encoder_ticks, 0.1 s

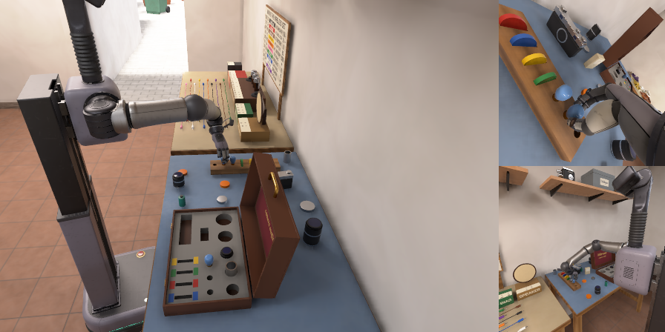R joints 94 4 58 75 88 96 -21, 495 -26 58, 0 -1 -100, 1 -100 1, 20, tips 12 22 104, 20 55 106, 5 54 105, -8 35 48. Torso joints 833. Base. Camera 153 -1141 803, 32 77 -56, 93 -36 4
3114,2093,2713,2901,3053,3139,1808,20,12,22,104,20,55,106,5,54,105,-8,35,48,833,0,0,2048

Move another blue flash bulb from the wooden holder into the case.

3122,2097,2716,2908,3056,3144,1808,5,13,30,102,20,50,104,5,52,104,-8,35,48,833,0,0,2048
